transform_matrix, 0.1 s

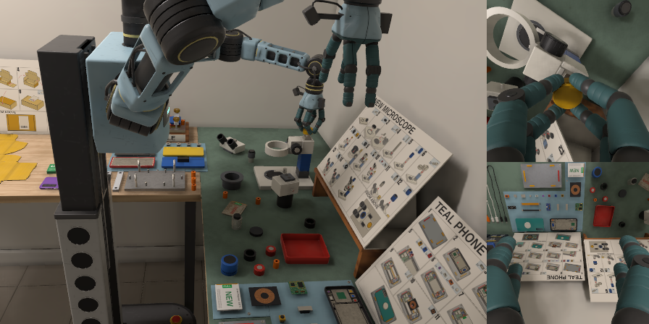R 442 -358 1341, 0 0 -100, 0 100 0, 112, tips 19 -66 131, 19 66 131, -19 66 131, -19 -66 131. L 594 252 1008, 2 0 -100, 87 50 1, 5, tips 20 9 130, 19 -12 130, -19 -10 130, -19 11 130. Base. Camera 169 -1008 1530, 14 88 -46, 99 -12 7
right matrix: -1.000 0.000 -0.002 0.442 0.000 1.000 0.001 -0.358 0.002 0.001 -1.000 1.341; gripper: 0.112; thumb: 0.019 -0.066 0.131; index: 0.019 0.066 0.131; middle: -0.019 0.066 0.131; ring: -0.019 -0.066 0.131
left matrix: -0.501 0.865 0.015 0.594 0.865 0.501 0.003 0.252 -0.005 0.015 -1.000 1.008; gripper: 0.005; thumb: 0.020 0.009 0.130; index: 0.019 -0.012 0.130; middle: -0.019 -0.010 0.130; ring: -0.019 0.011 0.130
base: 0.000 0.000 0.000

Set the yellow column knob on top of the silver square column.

right matrix: -1.000 0.000 -0.003 0.442 0.000 1.000 0.001 -0.358 0.003 0.001 -1.000 1.341
left matrix: -0.501 0.865 0.016 0.594 0.865 0.501 0.003 0.252 -0.006 0.015 -1.000 1.002; gripper: 0.000; thumb: 0.019 0.003 0.128; index: 0.019 -0.001 0.126; middle: -0.019 0.000 0.126; ring: -0.019 0.000 0.126
